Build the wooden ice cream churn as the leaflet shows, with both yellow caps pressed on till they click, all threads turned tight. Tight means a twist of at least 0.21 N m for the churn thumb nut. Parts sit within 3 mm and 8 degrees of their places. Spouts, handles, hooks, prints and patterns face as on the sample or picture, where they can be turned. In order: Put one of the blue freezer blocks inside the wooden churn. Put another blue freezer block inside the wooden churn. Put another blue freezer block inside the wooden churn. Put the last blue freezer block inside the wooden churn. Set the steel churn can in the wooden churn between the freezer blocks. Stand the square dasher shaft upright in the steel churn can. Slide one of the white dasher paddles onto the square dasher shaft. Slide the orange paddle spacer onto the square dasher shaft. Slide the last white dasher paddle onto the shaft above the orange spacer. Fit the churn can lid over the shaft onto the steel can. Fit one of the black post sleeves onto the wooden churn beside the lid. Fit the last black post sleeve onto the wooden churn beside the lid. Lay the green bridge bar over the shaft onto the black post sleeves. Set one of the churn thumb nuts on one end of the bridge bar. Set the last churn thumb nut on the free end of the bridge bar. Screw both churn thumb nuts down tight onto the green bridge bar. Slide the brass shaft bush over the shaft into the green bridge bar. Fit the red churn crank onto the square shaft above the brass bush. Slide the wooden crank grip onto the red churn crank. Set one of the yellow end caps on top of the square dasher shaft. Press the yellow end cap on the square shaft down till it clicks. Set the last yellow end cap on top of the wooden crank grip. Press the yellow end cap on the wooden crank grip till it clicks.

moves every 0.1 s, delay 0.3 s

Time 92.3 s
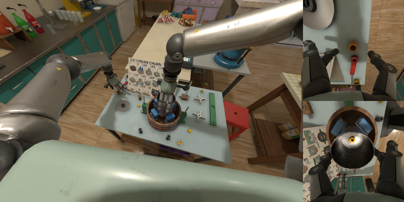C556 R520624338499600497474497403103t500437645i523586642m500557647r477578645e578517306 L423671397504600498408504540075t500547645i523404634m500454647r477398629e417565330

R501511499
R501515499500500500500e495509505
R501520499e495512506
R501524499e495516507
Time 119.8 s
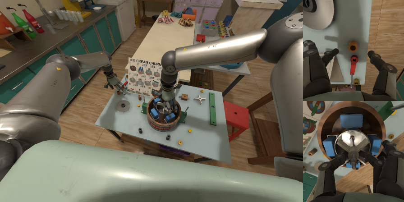C556 R520641339503600497555495417021t500479644i523577645m500518646r477578645e576533313 L423671397504600498408504540075t500547645i523404634m500454647r477398629e417565330

hold
hold
hold
Rt500509497m500486495 L502503497t500497500i500494495m500503500
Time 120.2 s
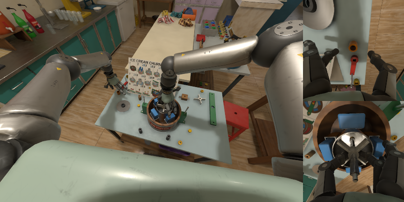C556 R520645339503600497555496417021t500479644i523577645m500518646r477578645e576536314 L423671397504600498408504540075t500547645i523404634m500454647r477398629e417565330

R501500499t500499500m500499500 L503509497t500493500m500507500
Rm500501500 L503514497500501501500t500490500m500510500
R501499499 L501514498t500489500i500497497m500512500
Rt500499500 L502512498t500489500m500512500
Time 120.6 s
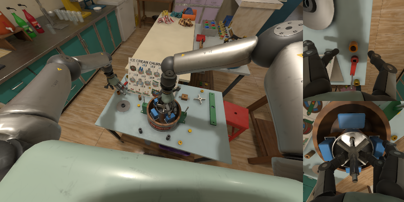C556 R520645339503600497555496417022t500479644i523577645m500519646r477578645e576536314 L423672397504600498408504540073t500546645i523402633m500456647r477398629e417566330

Ri500502499m500501500r500502499 L501507498t500488500m500512500
R500497499t500495500i500505498m500505500r500505498 L501503497t500488500m500512500
R500495499t500490500i500512494m500511500r500513493 Lt500488500m500512500
R501491498t500488500i500517490m500512500r500514492 L500498498t500488500m500507500
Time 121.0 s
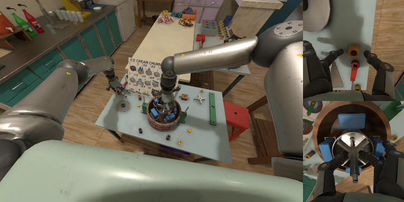C556 R520646339503600497555496417026t500477645i523577645m500521646r477578645e576536313 L424678397503600498409503540048t500535645i523400631m500469647r477398629e421571330

R501485498t500488500m500512500r500513491 Lt500494500m500505500
R501474499t500488500i500510493m500511500r500512492 Lt500499500m500501500
R501464499t500487500i500507495m500511500r500509493 Lt500492497i500499499m500515495r500501501
R503457500499501500500t500489500i500505496m500510500r500507495 Lt500484493i500501501m500527488r500503503
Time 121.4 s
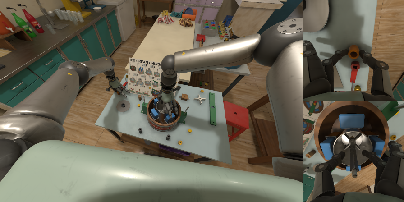C556 R520643339503600497555496417046t500468645i523591638m500531647r477590638e576535313 L424679397503600498409503540025t500522645i523400632m500480647r477398629e422572330

R508455502499503500500i500504497 Lt500478490i500505504m500534482r500505504
R523468510499508501500i500504497r500504496 L501495498i500506505m500532484r500506505
R539487517499512502500r500503497e526496490 L501490498t500478491i500507505m500533483r500506505
R547503521499515503500e528505492 L502482498i500506504r500506505
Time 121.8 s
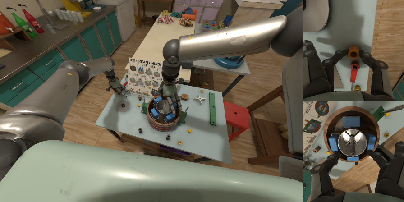C556 R521626339503600497554495416071t500455645i523599632m500543647r477600632e578526310 L424679397503600498409503540021t500521645i523402633m500482646r477399630e422572330

R547512521499517503500r500502498 L503475496m500534482r500507505
R544515519499518502500 L505468495500499500500i500505503r500507504
R542514518500518502500 L509462492i500505503r500507504
R539513516500518502500 L516460488500499500500i500505503r500507504
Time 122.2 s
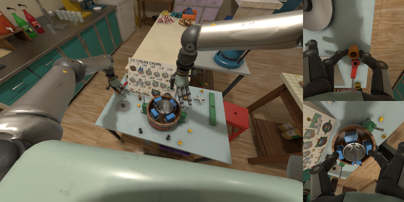C556 R537623347499600495537495407075t500452645i523603629m500545647r477600631e589523306 L424674397503600498409503541020t500520644i523410639m500482646r477406636e420569330

R538513516501518503500 L523460485500498500500i500504502r500507504
R537514516501518503500 L529464482
R538513516501518503500 L533468479499499500500i500503501r500506503
R538513516501518502500 L536472477499498499500i500503501
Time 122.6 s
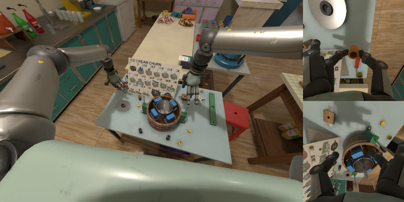C556 R555629356494600495510495401075t500452645i523603629m500546647r477600632e599530303 L429658394503600499408503539020t500520644i523415642m500482646r477415641e410557329

R536513516501518502500 L538475477499498499500i500504502r500504502e502486500
R535514515501518503500 L538478476499498500500e507487502
R536515515501518503500 L540480474e510489503
R537518516502518502500 L542482474500498500500e515484504
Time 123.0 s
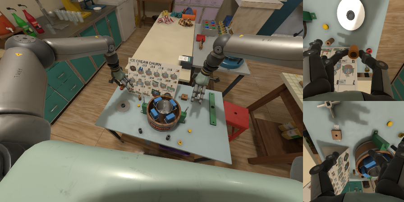C556 R571635363489599498482496402075t500452645i523603629m500546647r477599632e606537300 L444645385503600499407504537020t500520644i523419644m500482646r477421644e405549326

R536522516502518502500 L542482474e518485505
R535526515502518502500 L541482475499498499500e518488505
R533531514502518502500 L541483475499498499500e523485505
R528536512503516502500 L540483475e523484504
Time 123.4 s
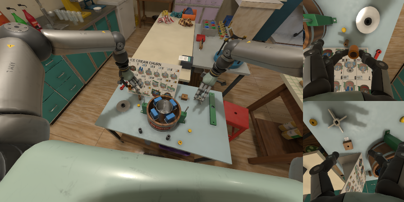C556 R586643371484599503456496410075t500452645i523603629m500546647r477599632e609544299 L461636374503600499406503534020t500520644i523421645m500482646r477423645e408542327

R522540509503514501500 L541483474500499500500e525490505
R513537505502511500500 L540483474500498500500e527488504
R505531502501507500500 L539483474e530482502
R502523500501504500500 L540482475500498499500e531484501
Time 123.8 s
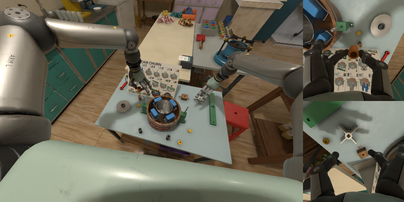C556 R600658377482598509435496424075t500452645i523603629m500546647r477599632e609555300 L479629363503600499405503532020t500520644i523421645m500482646r477423645e416535328

R500515499501501500500 L540483474
R499506499 L539484474499499500500e533487499
L538484475499499500500e535482496
R499499498 L535488478
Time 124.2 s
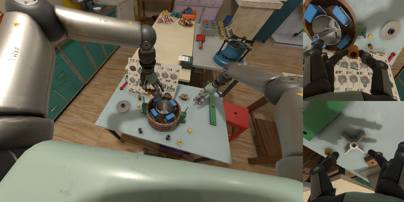C556 R603671379483598512428496431075t500452645i523603629m500546647r477599632e605566302 L497622352503600499404503529020t500520644i523421645m500482646r477423645e427528329

L529494480
L521501486
L513506491
L505507495500499499500
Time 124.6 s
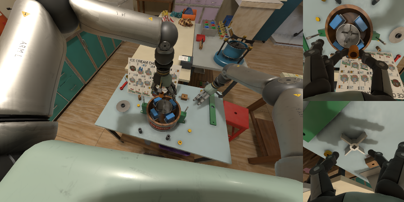C556 R603673379483598512428496431075t500452645i523603629m500546647r477599632e604567302 L513616343503600499404503528020t500520644i523421645m500482646r477423645e441522328

L500505498
hold
L498500499
L499500499
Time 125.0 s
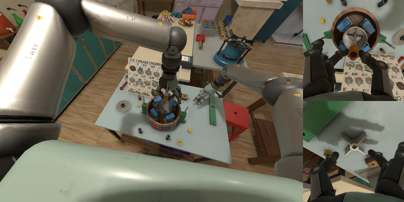C556 R603673379483598512428496431075t500452645i523603629m500546647r477599632e604567302 L519619339503600499404504527020t500520644i523421645m500482646r477423645e447524329

hold
hold
hold
R498498498 L498499499
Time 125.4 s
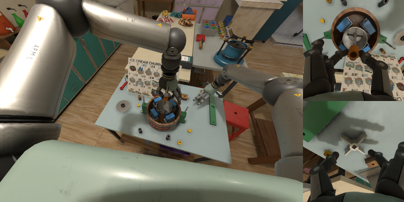C556 R603673379483598512428496431075t500452645i523603629m500546647r477599632e604567302 L519620339504600499404504527020t500520644i523421645m500482646r477423645e447524329

R496498498 L497499500
hold
L498500500
hold
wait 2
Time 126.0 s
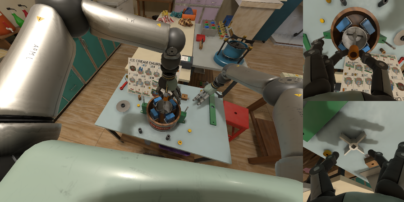C556 R602673379483598512428496431075t500452645i523603629m500546647r477599632e604567302 L518620340504600499404504527020t500520644i523421645m500482646r477423645e447524329

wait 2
L499502499
L499505499
L499506499501500499500
L499505499
L498505498
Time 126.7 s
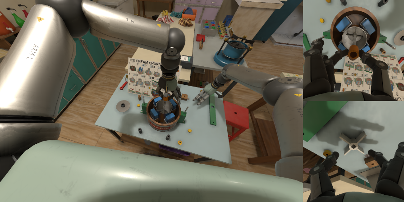C556 R602673379483598512428496431075t500452645i523603629m500546647r477599632e604567302 L518620340504600499404504527020t500520644i523421645m500482646r477423645e447525329

L498505498
L499505499
L499505499
L498506499
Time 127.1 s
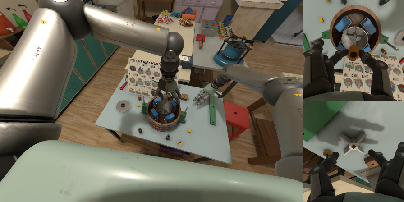C556 R602673379483598512428496431075t500452645i523603629m500546647r477599632e604567302 L518623340504600499404504527020t500520644i523421645m500482646r477423645e446526330

L498509499
L499515499
L499520499e508510502
L499524499
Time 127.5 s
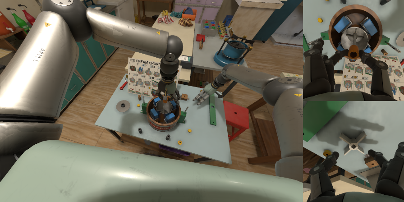C556 R602673379483598512428496431075t500452645i523603629m500546647r477599632e604567302 L518626340504600499404504527020t500520644i523421645m500482646r477423645e447528330

L499525499
L499524499
L498521499
L499515499
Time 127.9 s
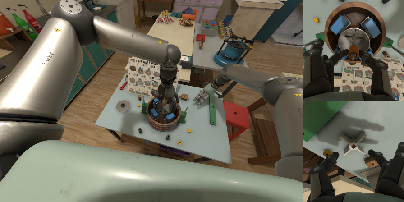C556 R602673379483598512428496431075t500452645i523603629m500546647r477599632e604567302 L518634340504600499404504527020t500520644i523421645m500482646r477423645e448532331

L499509498
L498504499
hold
hold
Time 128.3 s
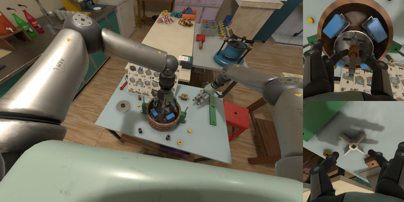C556 R602673379483598512428496431075t500452645i523603629m500546647r477599632e604567302 L518644340504600499404504527020t500520644i523421645m500482646r477423645e450539332

L499499499
Rt500501500m500498500 Lt500484494i500501500m500527488
R498504497t500505500m500495500 Lt500494498m500510497
R497510496t500508500m500491500 L499500499t500501500i500499500m500500501
R497514497t500511500m500489500 Li500499500m500499500
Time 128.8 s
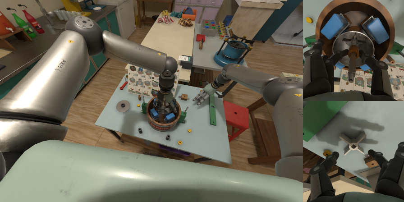C556 R602673379483598512428496431075t500452645i523603629m500546647r477599632e604567302 L518645340504600499404504527020t500520644i523421645m500482646r477423645e450540333

R498515499t500512500m500488500 L499499499t500501500
R499513498501500499500t500512500m500488500 Lm500500499
R499508498t500512500m500488500 L499498499t500503500m500498499
R499503498t500512500m500488500 L499497499t500507500i500492496m500493499r500492496
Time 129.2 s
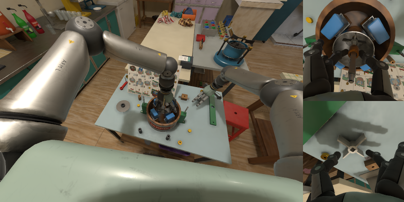C556 R602677378483598512428496431061t500459645i523603629m500538647r477599632e603570302 L518645340504600499404504527024t500522645i523421645m500480647r477423645e450540333

Rt500512500m500488500 L499496499t500511500i500487492m500489500r500484491
Rt500511500m500495500 L498492499t500512500i500483489m500488500r500483490
Rt500505500m500495500 L499485499t500508500i500485489m500492500r500484490
Rt500507497i500498502m500487495r500502498 L499476500i500489492m500496500r500490492
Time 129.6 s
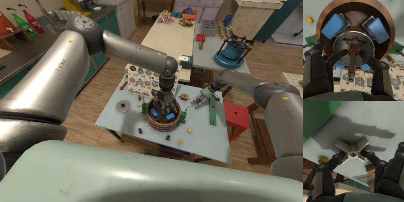C556 R602681378483598513428497431034t500472645i523603629m500524647r477599632e602573303 L518645340504600499404504527029t500525645i523420644m500477646r477421645e450539333

Rt500514494i500494505m500473488r500499501 L499468499i500493495r500493494
Rt500520491m500466482r500496503 L498459499e497475494
Rt500521491i500494505r500494505 L496455500500501500500i500499499r500497498e494471492
R499494498t500518492i500494505m500471485r500493505 L481463505500505500500
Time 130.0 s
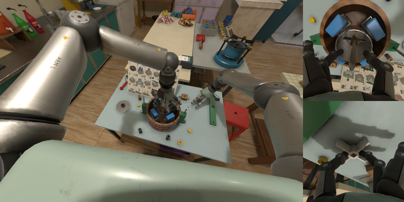C556 R602681378483598513428497431024t500478645i523602629m500520647r477599632e602573303 L518638340505600499404505527051t500535645i523401632m500467646r477402633e449536332

R498489498t500512495i500494505m500480491r500493505 L466474510499509500500i500498498
R496482498t500508497i500493505m500484494r500494504 L456489513499511500500
R494475497500501500500m500485494r500495503 L451501514500513500500
R489467494r500496502 L450507514500515501500i500497497e466499496
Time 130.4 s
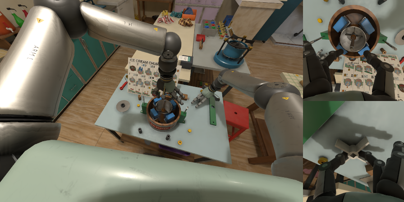C556 R601681378483598513428497431021t500479644i523596635m500518646r477593637e602572303 L515621341504600500405504531051t500535645i523399631m500466646r477397629e442524329

R483464490500502500500i500497502r500497502 L452509513500516501500e468498494
R476463486499503500500r500496502e514474491 L453509513501516500500
R469463483499503501500 L452509513501516500500
R464466482500503501500t500511496m500483493r500498501 L452509514500517500500
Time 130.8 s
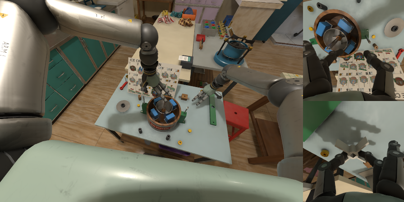C556 R599671377484598513427497431022t500477644i523589640m500518646r477586641e609565299 L495620347504600498413504549051t500535645i523399631m500466646r477397629e426522327

R461469481499503500500r500498501 L452510514500518501500
R460470480499503500500t500510497i500501499m500485494r500498501 L454511513501517501500
R460472480500504501500t500511497m500483494 L456513512501517500500e476513494
R459473479500504501500t500509497i500499500m500485494r500498501 L456518512500518500500e478519496
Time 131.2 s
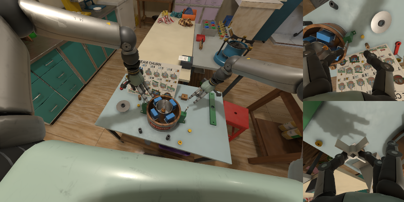C556 R587655371484598514424497435022t500478644i523587641m500518646r477583643e617555294 L475624353503600497427504569051t500536645i523399631m500466646r477397629e412523324

R458473480499503500500i500497501 L458522512500517501500e480523497
R458473480499503500500t500510497i500496502 L460528511500517501500e483524498
R459474480499504500500t500511496i500495502m500483493 L466533509501516500500e486527499
R460474479499504501500t500510497i500495502m500485494 L475540506501515500500e492530502
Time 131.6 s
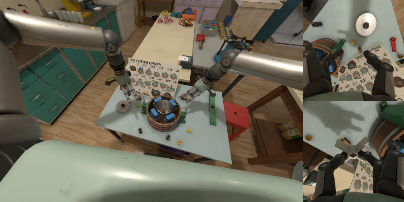C556 R570643363485598515421497439023t500477645i523587641m500518646r477581644e619549292 L455631359502600497448504585051t500536645i523399631m500466646r477398629e400528320

R459473479500503501500i500495502 L483544503500515500500e498534505
R460473480500503500500t500511496m500483493 L491545501500513501500
R460474480499503500500t500510497m500485494e479479513 L497544499501511500500
R460475479499503500500e476472512 L500538498501508500500
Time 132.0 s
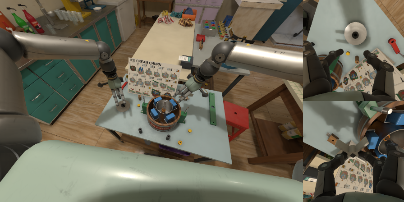C556 R552631354486598515417497444022t500477644i523581644m500518646r477580644e615544295 L441646364501600497471504596051t500536645i523399631m500466646r477398629e394540319

R461478479500502500500e475475511 L500530498501505500500
R465486481500502501500e474480510 L501520499
R470495484e477485509 L501513499
R480505489 L501506499
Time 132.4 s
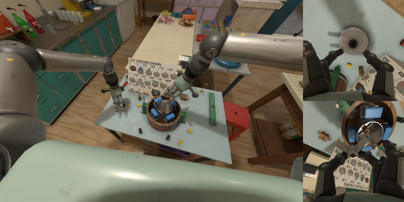C556 R534620345487598516415497448022t500477644i523578645m500518646r477580645e607535300 L438665364500600496487504599051t500536645i523399631m500466646r477398629e397551322

R488511493
R495511496
R500507498500500500500
R501503498
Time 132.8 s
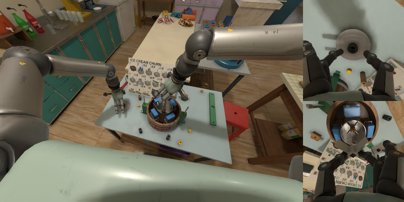C556 R521618339487598517414497449022t500477644i523578645m500518646r477580645e598529304 L438672364500600497489503599051t500536645i523399631m500466646r477398629e399555323

hold
hold
hold
hold
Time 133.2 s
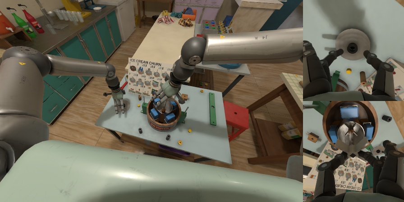C556 R519621338487598516414497449022t500477644i523578645m500518646r477580645e596531305 L438672364500600497489503599051t500536645i523399631m500466646r477398629e398555323

hold
R503500500 L502499498
L503499498
L502499499
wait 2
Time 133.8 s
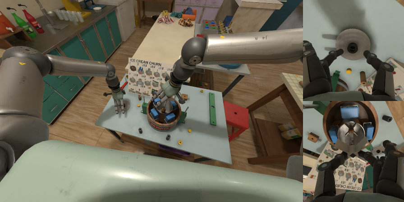C556 R520622338487598516414497449022t500477644i523578645m500518646r477580645e597531305 L439672364500600497489503599051t500536645i523399631m500466646r477398629e398555323

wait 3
R500501499501501499500
R500502500501502499500
R500504500
R500504499
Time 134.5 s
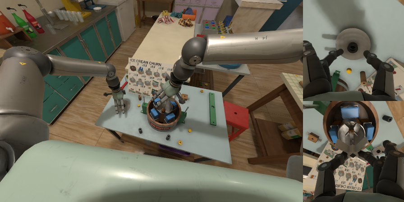C556 R520622338487598516414497449022t500477644i523578645m500518646r477580645e597531305 L439672364500600497489503599051t500536645i523399631m500466646r477398629e399555323

R500505498501500500500
R501505499
R501505499
R501505499
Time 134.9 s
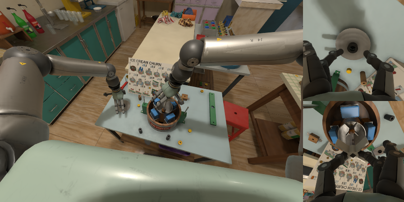C556 R520623339488598517413498451022t500477645i523578645m500518646r477580645e596532306 L439672364500600497489503599051t500536645i523399631m500466646r477398629e399555323

R501505498
R500506499
R500511499
R501517499
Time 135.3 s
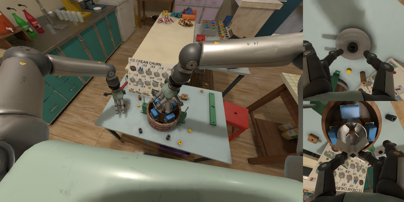C556 R520626339488598518413498451022t500477644i523578645m500518646r477580645e595533306 L439672364500600497489503599051t500536645i523399631m500466646r477398629e399555323

R501522499500499500500
R501524499e497513504
R501524498
R501521498
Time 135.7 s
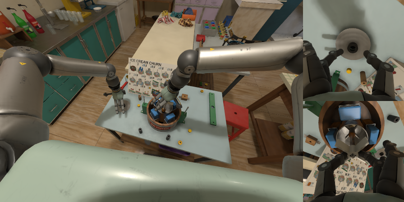C556 R520632339488598518413498450022t500477644i523578645m500518646r477580645e595537307 L439672364500600497489503599051t500536645i523399631m500466646r477398629e399555323

R501515499
R501509499
hold
hold
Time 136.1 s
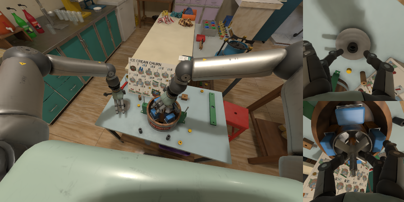C556 R520643338488598518413498450022t500477645i523578645m500518646r477580645e594543309 L439672364500600497489503599051t500536645i523399631m500466646r477398629e399555323

hold
R501499499
hold
L501500498t500498500i500498498m500502500
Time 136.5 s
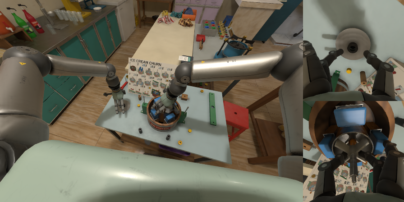C556 R520644338488598518413498450022t500477645i523578645m500518646r477580645e594544309 L439672364500600497489503599051t500536645i523399631m500466646r477398629e399555323

L502504497m500503500
L503509497t500491499i500500499m500513498r500502501
L503512497t500498500i500498498m500501500r500500499e504515502
L502513497t500496499m500505499r500500499e502517500
L500511498t500501500i500497498m500496501r500498498e502513500
L500507499r500499500
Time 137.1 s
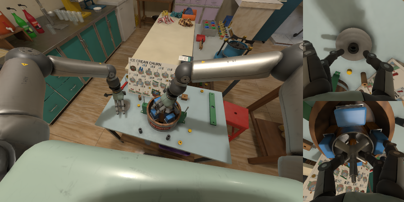C556 R520644339488598518413498450022t500477645i523578645m500518646r477580645e594544309 L439674364500600497489503599045t500533645i523401632m500471646r477398630e399556324

Li500496496
Li500497497
Lt500501501i500498498r500501500
hold
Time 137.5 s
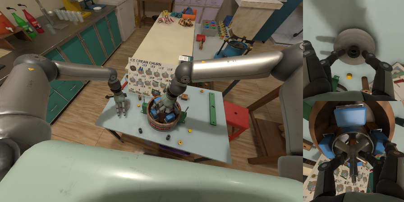C556 R520644339488598518413498450022t500477645i523578645m500518646r477580645e594544309 L440679363500600497489503599041t500531644i523400632m500471646r477397629e399561323

Lt500501501r500499499
R500500499t500507498m500490497 Lt500499500m500502500r500498498
Rt500502500m500498500 L501501499t500495500m500506500r500497497
R500500499t500499500m500501500 Lt500491500m500509500
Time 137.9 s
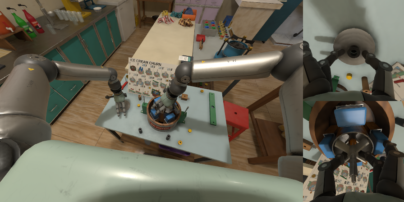C556 R520644339488598518413498450022t500477645i523578645m500518646r477580645e594544309 L440679364500600497489503599043t500531645i523397629m500470647r477400631e399561324

Lt500499500m500502500
Rt500499499m500500499 Lt500491498i500503503m500511497r500498498
Rt500499500m500500499 Lt500483495i500506505m500524491r500501500
R501498499t500496500m500503500 Lt500476491i500506505m500534484r500503503
